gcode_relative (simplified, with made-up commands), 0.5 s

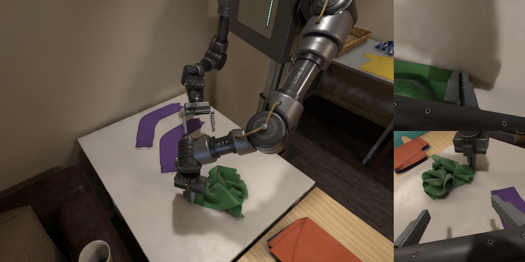R 374 56 934, 24 78 -57, 96 -29 0, 110. L 514 281 816, 4 9 -100, 72 -69 -3, 4. Base. Camera 701 740 1627, -31 -67 -68, -91 41 0

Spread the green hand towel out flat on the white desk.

T2 G91 G1 X-4.0 Y1.7 Z16.9 A-2.0 B-0.9 C-1.5 S5.6
